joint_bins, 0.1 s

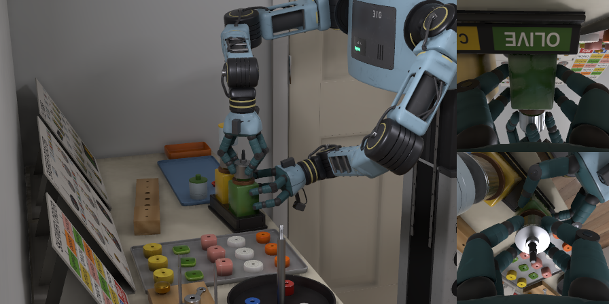R joints 83 10 -97 83 84 -81 -65, 457 23 964, 0 0 -100, -75 66 0, 20, tips 20 -18 129, 19 18 130, -19 17 130, -19 -18 130. L joints 40 19 -106 98 -41 -92 20, 439 23 895, 97 1 -23, -2 100 0, 49, tips 19 32 130, 19 -33 131, -19 -33 131, -19 32 131. Torso joints 787. Base. Camera 1055 1568 1521, -33 -90 -30, -94 35 -2

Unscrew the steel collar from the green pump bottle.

128 128 128 128 128 128 132 55 128 126 128 128 130 128 128 130 128 128 126 128 128 128 128 128 128 128 128 79 128 128 128 128 128 128 128 128 128 128 128 128 128 128 128 128
